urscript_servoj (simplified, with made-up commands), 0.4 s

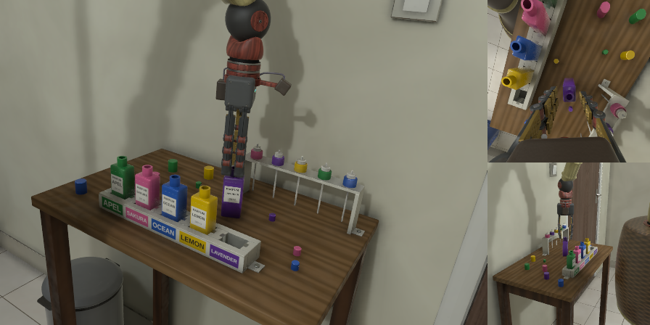R joints 12 37 30 82 1 31 -143, 629 -121 128, 0 0 -100, 75 66 0, 46. Torso joints 400. Base. Camera 110 -671 433, 65 66 -38, 73 -68 9
servoj([0.2038, 0.6409, 0.5245, 1.4294, 0.0088, 0.5462, -2.5030])
rq_move(166)
set_torso([0.400])
set_base([0.000, 0.000, 0.0000])

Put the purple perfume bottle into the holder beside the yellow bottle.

servoj([0.2026, 0.7023, 0.5440, 1.3964, 0.0067, 0.4907, -2.4897])
rq_move(218)
